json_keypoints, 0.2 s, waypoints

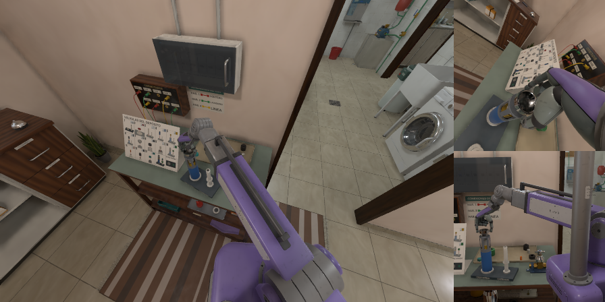R 539 412 264, 0 0 -100, 45 89 0, 32, tips 4 11 123, 26 79 123, 5 38 90, -9 33 83, -18 34 72. Base. Head 4 49. Camera 34 178 863, 65 4 -76, 7 -100 0
{"arm": {"points": [539.5, 412.0, 383.7, 527.5, 389.1, 263.7, 551.2, 435.6, 263.8], "thumb": [4.2, 11.1, 122.7], "index": [25.9, 78.7, 123.4], "middle": [5.3, 38.0, 90.0], "ring": [-9.1, 33.3, 82.6], "little": [-18.1, 33.6, 72.3]}, "base": [0.0, 0.0, 0.000], "head": [0.068, 0.856]}

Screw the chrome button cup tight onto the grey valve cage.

{"arm": {"points": [539.7, 412.0, 383.6, 530.0, 393.6, 263.6, 549.1, 431.0, 263.7], "thumb": [-8.3, 18.8, 122.7], "index": [37.5, 71.0, 122.9], "middle": [5.8, 38.0, 89.6], "ring": [-9.1, 33.3, 82.1], "little": [-18.0, 33.7, 72.4]}}
